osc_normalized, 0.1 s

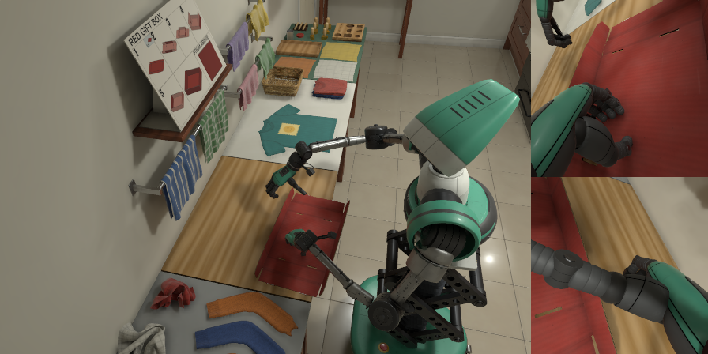R 595 -138 70, -1 -3 -100, 79 61 -3, 66, tips 122 1 31, 23 80 105, 4 84 111, -13 78 106, -32 97 106. L 474 89 16, 1 -2 -100, -47 88 -2, 37, tips 16 -27 122, 21 -78 125, 4 -81 125, -13 -83 122, -27 -85 110. Base. Camera 289 1028 1303, 23 -70 -68, -96 -26 -6

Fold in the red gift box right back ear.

[0.007, -0.059, 0.007, 0.002, -0.003, -0.010, -0.37, 0.000, 0.000, 0.000, 0.000, 0.000, 0.000, 0.000, 0.000, 0.000, 0.000, 0.000, 0.000, 0.000, 0.000, 0.000, 0.000, 0.000, 0.000, 0.000, 0.000, 0.000, -0.16, 0.000, 0.000, 0.000, 0.000, 0.000, 0.000, 0.000, 0.000, 0.000, 0.000, 0.000, 0.000, 0.000, 0.000, 0.000, 0.000, 0.000, 0.000]
